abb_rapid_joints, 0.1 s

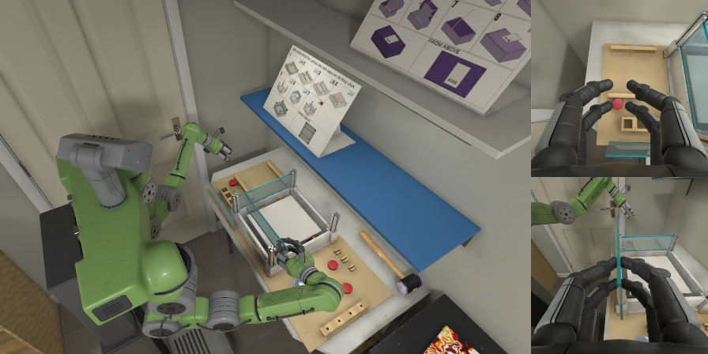R joints 26 -22 95 32 154 -163 84, 456 -135 290, 1 96 -28, 100 -1 0, 0, tips 18 -7 146, 18 6 146, -18 7 146, -18 -6 146. L joints 43 -12 83 51 62 -110 90, 542 481 229, 64 0 -77, 1 -100 1, 18, tips 18 17 147, 18 -17 147, -18 -17 146, -18 17 146. Torso joints 693. Base. Camera 90 -641 1240, 36 61 -70, 86 -51 0
T_ROB_R: MoveAbsJ [25.6,-21.6,95.4,32.4,153.7,-163.5,83.8], vmax, fine, tool0;
T_ROB_R: g_MoveTo 0.0;
T_ROB_R: Set_thumb [18.3,-7.0,145.7];
T_ROB_R: Set_index [18.4,6.3,146.0];
T_ROB_R: Set_middle [-18.4,7.2,145.7];
T_ROB_R: Set_ring [-18.4,-6.0,146.1];
T_ROB_L: MoveAbsJ [43.5,-12.4,82.9,51.4,61.9,-110.1,90.5], vmax, fine, tool0;
T_ROB_L: g_MoveTo 18.0;
T_ROB_L: Set_thumb [18.1,17.1,146.5];
T_ROB_L: Set_index [18.4,-17.0,146.9];
T_ROB_L: Set_middle [-18.4,-17.1,146.1];
T_ROB_L: Set_ring [-18.4,16.9,146.3];
Set_torso [692.8];
Set_base [0.0,0.0,0.0];

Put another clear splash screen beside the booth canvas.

T_ROB_R: MoveAbsJ [25.7,-21.8,95.5,32.4,154.1,-163.6,83.9], vmax, fine, tool0;
T_ROB_R: Set_thumb [18.4,17.9,130.8];
T_ROB_R: Set_index [18.4,-30.6,120.0];
T_ROB_R: Set_middle [-18.4,-28.6,120.9];
T_ROB_R: Set_ring [-18.4,30.0,121.0];
T_ROB_L: MoveAbsJ [43.5,-12.6,83.0,51.5,62.0,-110.2,90.5], vmax, fine, tool0;
T_ROB_L: g_MoveTo 18.2;
T_ROB_L: Set_index [18.4,-17.0,147.1];
T_ROB_L: Set_middle [-18.4,-17.1,145.9];
T_ROB_L: Set_ring [-18.4,17.5,146.1];
Set_base [46.3,20.2,-0.1];
